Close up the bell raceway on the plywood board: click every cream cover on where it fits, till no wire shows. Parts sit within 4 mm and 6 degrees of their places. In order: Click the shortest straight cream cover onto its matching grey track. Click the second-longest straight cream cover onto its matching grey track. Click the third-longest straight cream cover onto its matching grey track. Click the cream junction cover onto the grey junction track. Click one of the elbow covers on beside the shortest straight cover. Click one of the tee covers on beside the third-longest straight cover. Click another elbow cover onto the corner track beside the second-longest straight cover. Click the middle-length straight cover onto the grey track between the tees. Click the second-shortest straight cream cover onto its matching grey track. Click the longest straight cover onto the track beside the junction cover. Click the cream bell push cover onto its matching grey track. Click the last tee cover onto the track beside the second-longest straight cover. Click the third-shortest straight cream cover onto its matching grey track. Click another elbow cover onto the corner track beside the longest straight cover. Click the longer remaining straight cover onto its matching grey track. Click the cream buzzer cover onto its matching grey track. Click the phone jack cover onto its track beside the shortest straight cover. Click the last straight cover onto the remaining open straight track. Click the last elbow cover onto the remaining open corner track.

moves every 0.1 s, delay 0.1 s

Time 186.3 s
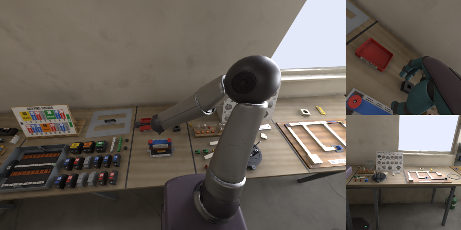C550 R479655358500600500492500600054t515512624i524581625m506581625r490540566l479539559e539538309 E496551

R501499499 E503511
E510531
E516548
E516549
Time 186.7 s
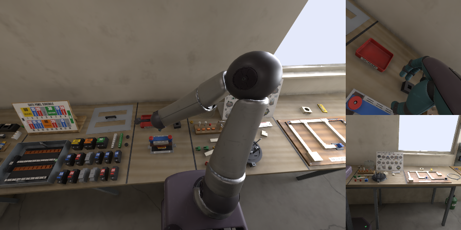C553 R481655359500600500493500600054t515512624i524581625m506581625r490540566l479539559e541537309 E497553

hold
hold
hold
hold
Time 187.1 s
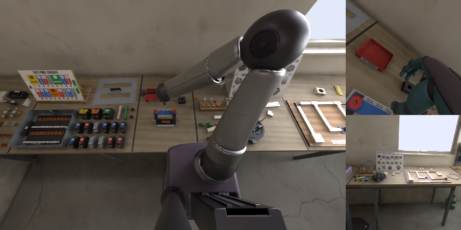C562 R488653362500600500498500600054t515512624i524581625m506581625r490540566l479539559e545535309 E500563

hold
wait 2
R508499508
R515499519
R525500534500501500500
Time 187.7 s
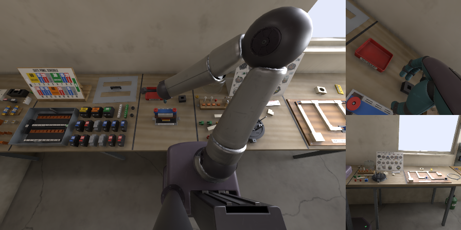C563 R489652364500600500499500600054t515512624i524581625m506581625r490540566l479539559e545535309 E500563

R532500544500502500500
R539501553
R542503557500502500500
R544508559
